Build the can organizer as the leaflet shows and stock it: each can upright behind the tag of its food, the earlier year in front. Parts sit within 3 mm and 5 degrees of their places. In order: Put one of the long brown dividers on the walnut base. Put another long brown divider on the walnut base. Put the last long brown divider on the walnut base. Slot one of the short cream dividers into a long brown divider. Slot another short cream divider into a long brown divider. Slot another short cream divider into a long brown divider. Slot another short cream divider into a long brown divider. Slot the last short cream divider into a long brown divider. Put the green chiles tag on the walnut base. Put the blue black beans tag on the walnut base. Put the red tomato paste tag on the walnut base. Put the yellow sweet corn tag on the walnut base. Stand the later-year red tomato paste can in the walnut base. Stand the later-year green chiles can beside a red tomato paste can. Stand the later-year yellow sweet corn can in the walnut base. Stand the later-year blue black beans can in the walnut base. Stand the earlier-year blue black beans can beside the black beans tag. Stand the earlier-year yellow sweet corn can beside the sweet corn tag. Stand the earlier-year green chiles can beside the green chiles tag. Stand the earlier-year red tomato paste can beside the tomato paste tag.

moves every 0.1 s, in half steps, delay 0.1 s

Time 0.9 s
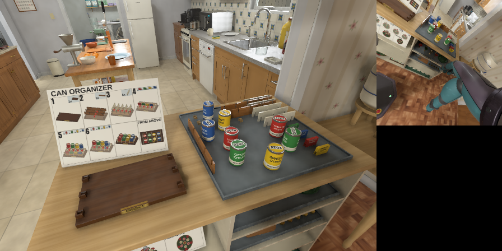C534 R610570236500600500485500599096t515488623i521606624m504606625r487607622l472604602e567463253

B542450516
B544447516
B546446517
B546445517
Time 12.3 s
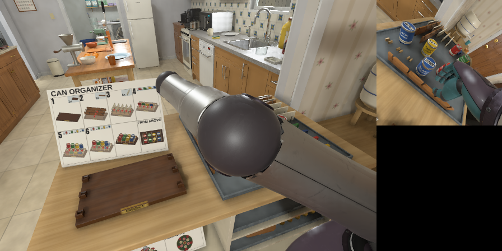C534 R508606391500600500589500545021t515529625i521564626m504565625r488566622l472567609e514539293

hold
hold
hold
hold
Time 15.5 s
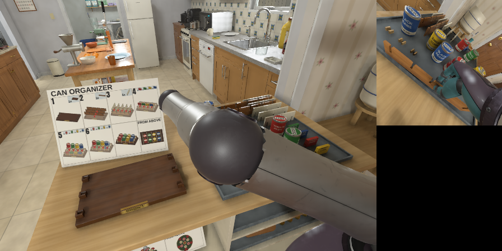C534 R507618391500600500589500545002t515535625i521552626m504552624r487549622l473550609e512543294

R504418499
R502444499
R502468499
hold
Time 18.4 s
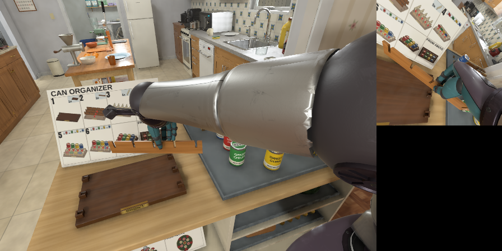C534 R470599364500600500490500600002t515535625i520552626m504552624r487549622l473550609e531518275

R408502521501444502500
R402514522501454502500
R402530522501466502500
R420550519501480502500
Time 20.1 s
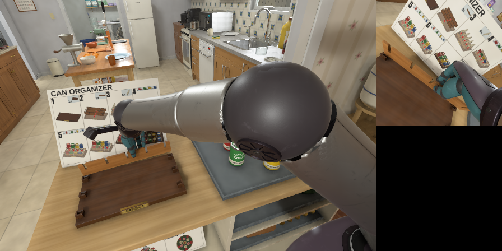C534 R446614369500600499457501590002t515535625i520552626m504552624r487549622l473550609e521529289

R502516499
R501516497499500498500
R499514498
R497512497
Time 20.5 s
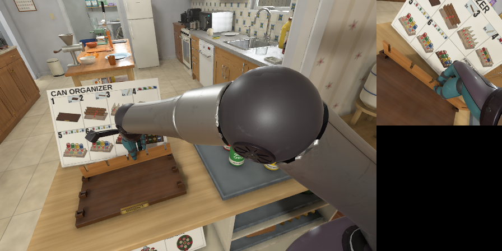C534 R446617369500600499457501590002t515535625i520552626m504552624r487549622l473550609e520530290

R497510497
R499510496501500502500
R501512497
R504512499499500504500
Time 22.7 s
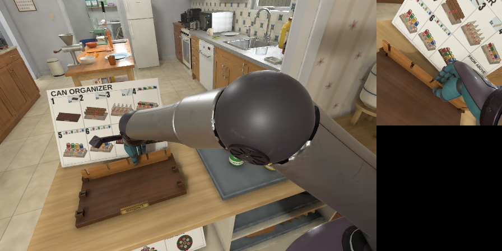C534 R446621369497600498457501591018t515530624i521564625m504563625r488564622l473566609e519531291

R504456501t500498500i500501500m500502500r500502500l500502500e508486493
R513426506e521472495
R528406520
R558406546
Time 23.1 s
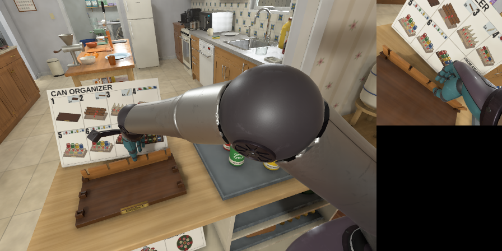C534 R447613370497600498457500590021t515529624i521564625m504565625r488565622l473567609e522528290

R588422574
R612450595500498500500
R627472607
R633486613
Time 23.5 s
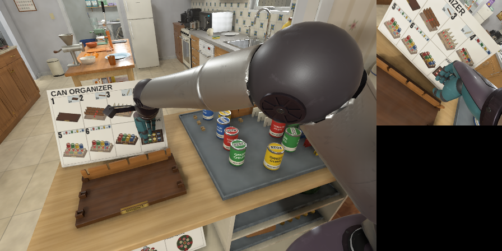C534 R461603383497600498457500590021t515529624i521564625m504565625r488566622l473568609e531520297

R638494614502498499500
R638496614
R638498614
R638498616501498497500
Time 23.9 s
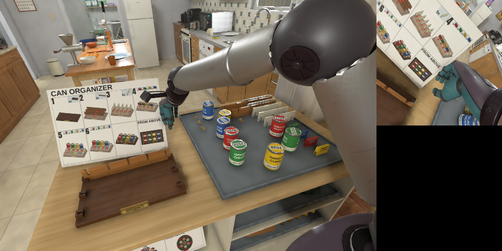C534 R481603401498600499456500590021t515528624i521564625m504565625r488566622l473568609e541516309

R638498616
R638498616e561504581
R638498616e561508581
R638498616502498499500e564514582
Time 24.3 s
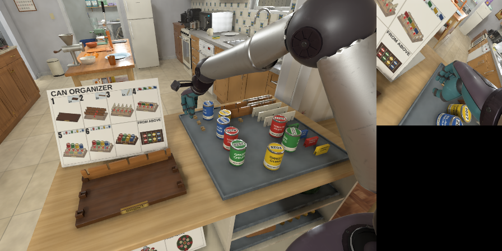C534 R502603419499600499455501590021t515529624i521564625m504565625r488566622l473568609e551515322

R638498616e566520583
R638498614e566528583
R638498614502498499500
R635498613
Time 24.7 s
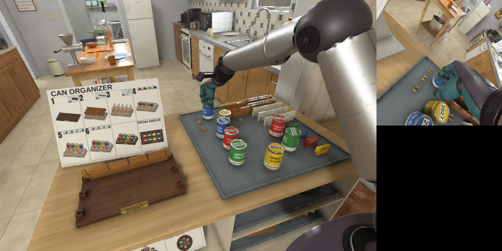C534 R522603436499600499455501589021t515528624i521564625m504565625r488566622l473568609e560519334

R633498612
R626498605
R614500595
R599504581
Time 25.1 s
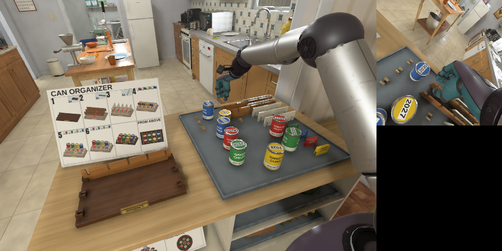C534 R541603453500600499454500589021t515528624i521564625m504565625r488566622l473568609e570527346

R584508567502498499500
R563516549
R542522532
R523518518
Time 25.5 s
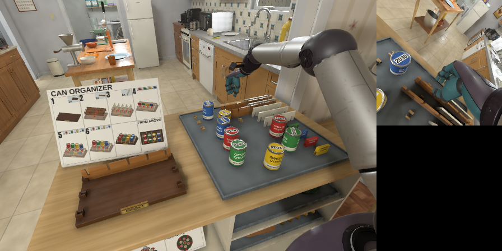C534 R552605462500600500453500588021t515528624i521564625m504565625r488566622l473568609e576534353

hold
hold
hold
hold
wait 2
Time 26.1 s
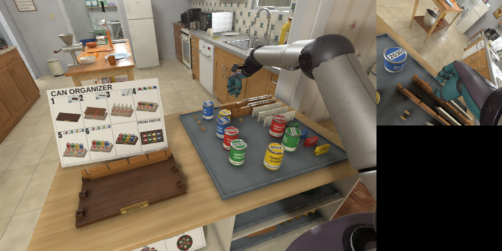C534 R553607464500600500453500588021t515528624i521564625m504565625r488566622l473568609e576535354

hold
R499500496
hold
hold
R501498497
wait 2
R502514499
R501532497
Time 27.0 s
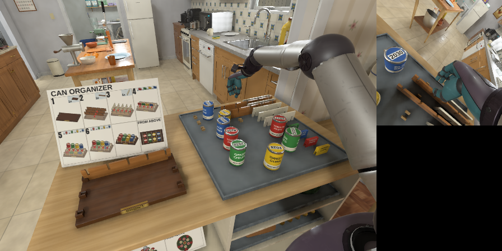C534 R553607464500600500453500588021t515528624i521564625m504565625r488566622l473568609e576535354

R501552497
R501564497
R501564497
R501560497
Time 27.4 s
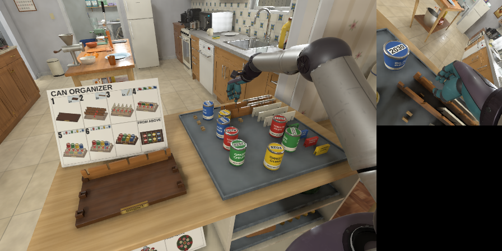C534 R553616463500600500453500588021t515528624i521564625m504565625r488566622l473568609e577538356

R501550497
R501538497
R502522499
hold
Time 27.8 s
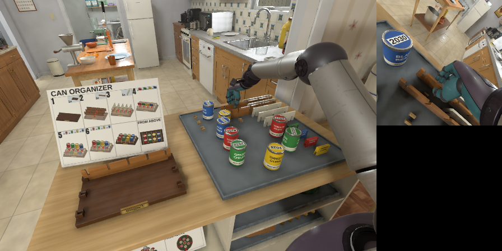C534 R553622463500600500453500588021t515528624i521564625m504565625r488566622l473568609e577540358

hold
R501500497t500505500i500496500m500495500r500494500l500495500
hold
Rt500505500i500496500m500495500r500494500l500495500
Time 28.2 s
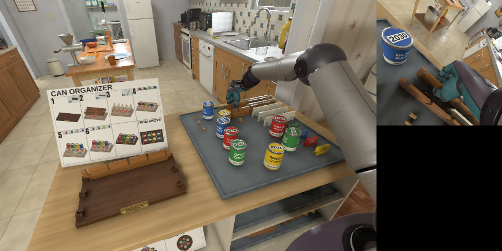C534 R553623463500600500453500588015t515532624i521562625m504561625r488561622l472564609e577541358

Rt500504500i500496500m500495500r500494500l500495500
Rt500504500i500496500m500495500r500494500l500495500
Rt500504500i500495500m500495500r500494500l500494500
Rt500504500i500495500m500495500r500495500l500494500
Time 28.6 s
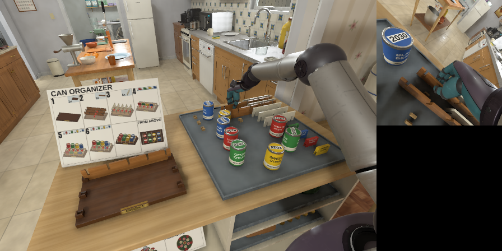C534 R553623463500600500453500588005t515536624i521557625m504555625r488554622l472558609e577540358

Rt500501500i501500500m500495500l500495500
Rt501506498i500497499m500499499
Rt501513495i500494497m500499498
R501496497t502518493i499491496m500498497
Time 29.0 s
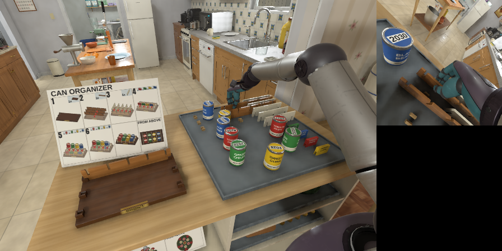C534 R553623463500600500453500588002t515538624i521556625m504554625r488551622l472553609e577540358

R501482497t501516494m500496498r500498499
R501464497i499490497m501495498r501496498l500499500
R501438497
R501420497
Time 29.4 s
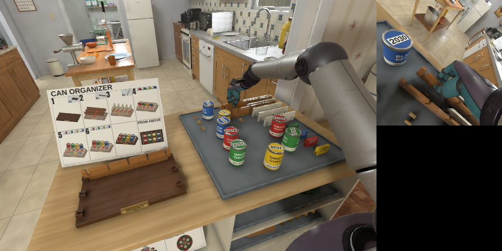C534 R553620463500600500453500588001t515539624i521556625m504554625r488551622l472552609e577539357

R502412499r500498499
R501418497
R501442497
hold
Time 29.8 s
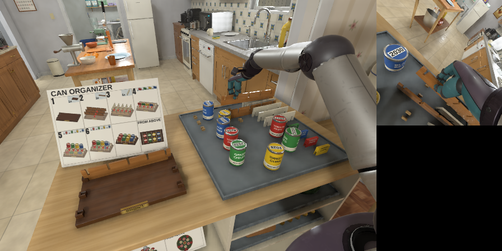C534 R553607463500600500453500588001t515539624i521556626m505554625r488551622l472552609e577535354

hold
hold
hold
hold
R490474489
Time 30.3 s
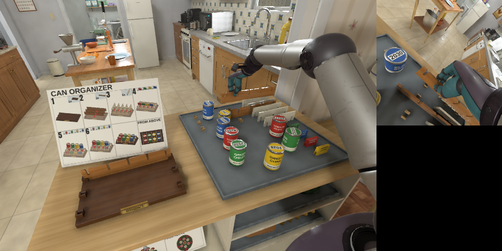C534 R553606463500600500453500588001t515539624i521556626m505554625r488551622l472552609e577535354

R478450478e480474477
R456420458
R439406438
R416408419
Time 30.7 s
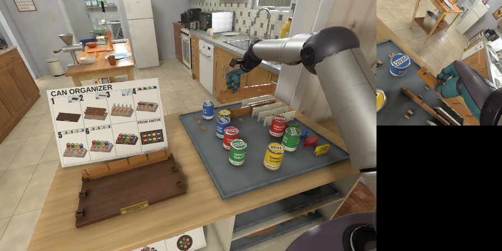C534 R548597459500600500453500588001t515539624i521556626m505554625r488551622l472552609e573529349

R398420399
R381442386
R374464378
R369482373
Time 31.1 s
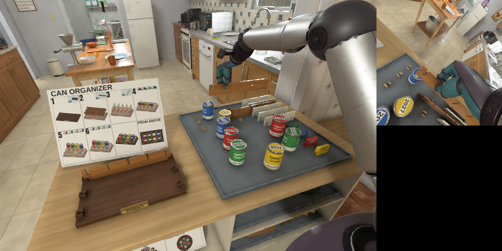C534 R531587443500600500453500588001t515539624i521556626m505554625r488551622l472552609e566517335

R369492373502500499500
R369494373
R368496371502498499500
R368496371
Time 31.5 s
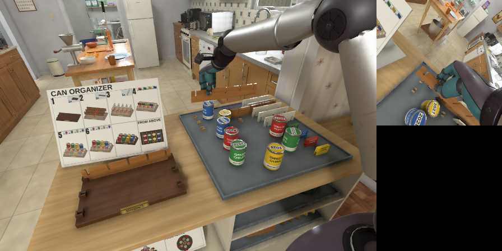C534 R511586424500600501453499588001t515539624i521556626m505554625r488551622l472552609e559511321

R368498371e445488417
R368498371
R368498371
R369498373502498499500
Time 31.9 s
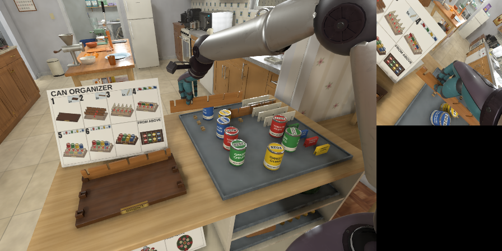C534 R490586405500600501453499588001t515539624i521556626m505554625r488551622l472552609e551509309

R369498373
R369498373i499490496r500497499
R368498371
R368498371502500499500
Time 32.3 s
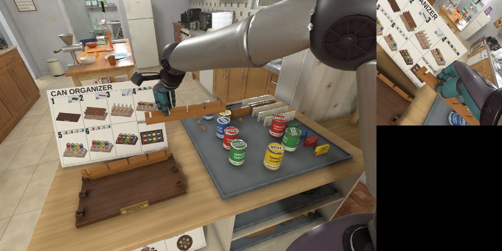C534 R470586386500600502452498588001t515539624i520556625m505554625r487550622l472552609e543511298

R368498371
R368498371
R369502373502498499500
R371516375
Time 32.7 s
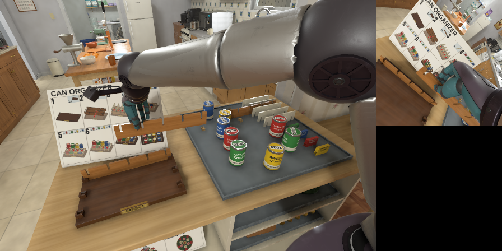C534 R449586366501600503452498588001t515539624i520556625m505553625r487550622l472552609e534516289

R378534381
R393558395
R414576413
R438586436
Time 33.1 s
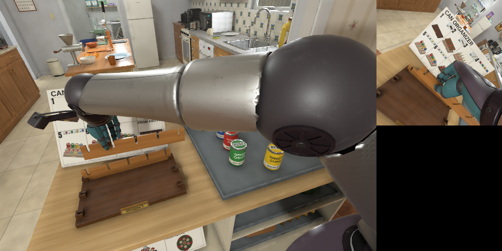C534 R431593350501600503452498587001t515539624i520556625m505553625r487550622l472552609e524525283

R457586455e454558475
R474576473t500515495m500497499e464548481
R485560482e474538486
R492538488e483524493
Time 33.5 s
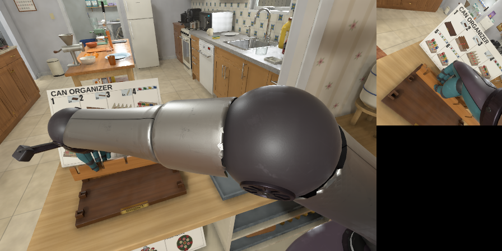C534 R425606344501600503451498587001t515539624i520556625m504554625r487550622l472552609e518533280

hold
hold
hold
hold
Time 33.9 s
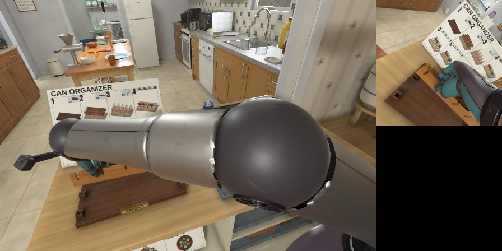C534 R425608344501600503451498587001t515539624i520556625m504554625r487550622l472552609e517534280

hold
hold
hold
R504496501
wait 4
R504504499504500499500
R503512497505500496500
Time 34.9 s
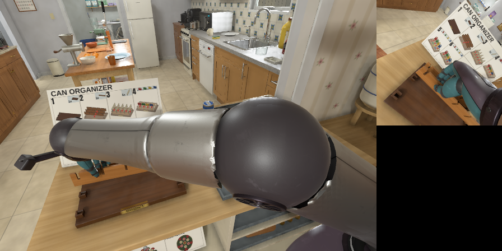C534 R425608344501600503451498587001t515539624i520556625m504554625r487550622l472552609e517534280

R503518497
R501520496505498496500
R501520497507498496500
R503522497
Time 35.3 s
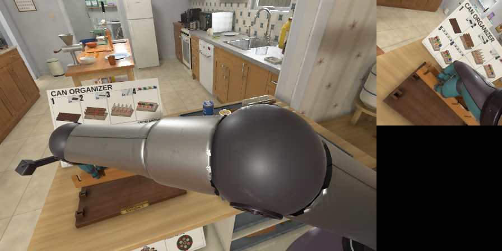C534 R425611344503600506451496587001t515539624i520556625m504554625r487550622l472552609e516536278

hold
R504508499504500499500
hold
Rt499515494i500490496m500496498r501497499
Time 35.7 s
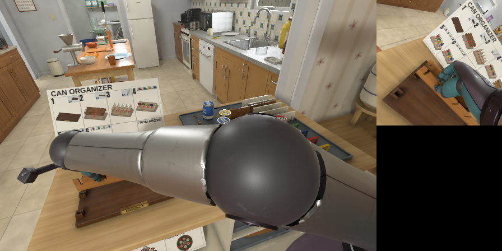C534 R425613344504600508451495587001t515539624i520556625m504554625r487550622l472552609e515537277

hold
hold
hold
R501498497
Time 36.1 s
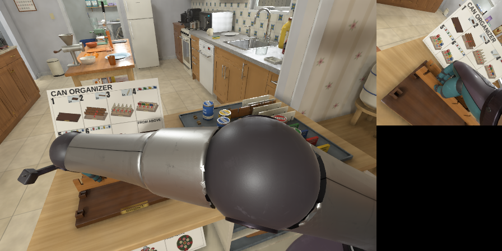C534 R425614344504600509451494587001t515538624i521555625m504553625r487550622l472552609e515537277

R501502497
R502506499498500501500
R504510499
R504512501
R506512500
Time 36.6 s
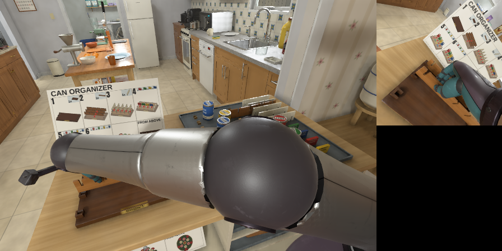C534 R425615344504600508451495587001t515538624i521555625m504553625r487550622l472552609e515538278

R509512501501500502500
R509512501
R506512500500500500500
R504512499501500497500
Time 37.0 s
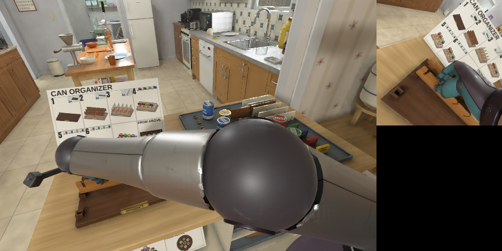C534 R426617344503600508451495587001t515538624i521555625m504553625r487550622l472552609e515538277

R501514497501500496500
R499516498503500495500
R499516498503500495500
hold
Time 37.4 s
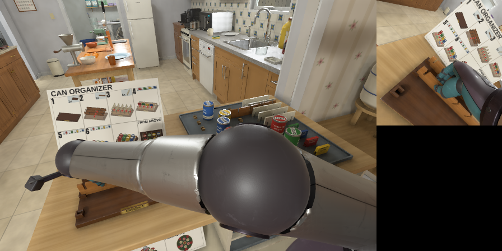C534 R425620344506599509451495587001t515538624i521556625m504553625r487550622l472552609e513540277

R501506497
hold
hold
Rt500511496i499492497m500498499r500498499
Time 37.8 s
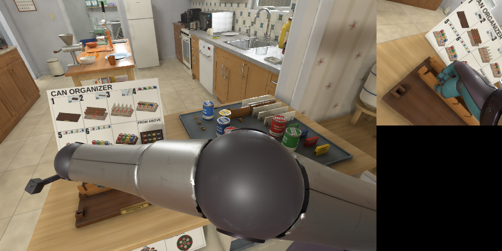C534 R425621344507599509450495587001t515538624i521556625m504553625r487550622l472552609e513541277

Rt500504499i500497499m500499500r500499500
Rt500499500i500501500m500501500r500501500l500501500
Rt500497500i500503500m500503500r500504500l500504500
Rt500495500i500505500m500505500r500504500l500505500
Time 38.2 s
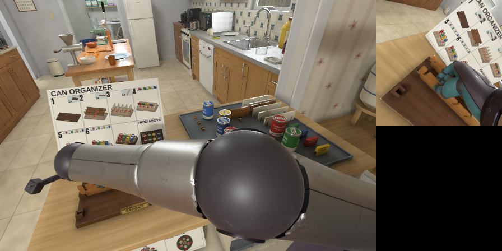C534 R425621344507599509450495587005t515536624i521557625m504555625r487551622l472553609e513541277

Rt500493500i500508500m500509500r501511500l500510500
Rt500495500i500505500r501508499l500507500
Rr500508499l500507500
R502494499l500505500
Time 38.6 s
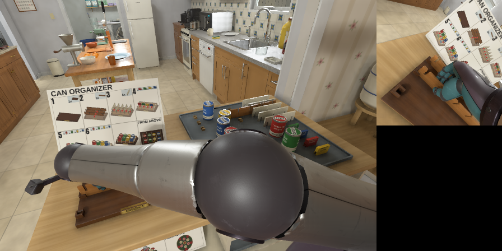C534 R425621344507599509450495587018t515530624i521564625m504563625r488561621l472562609e513541277

R502476499
R504454501t500499500i500501500m500501500r500503500l500503500
R516424509
R532406521t500499500m500501500
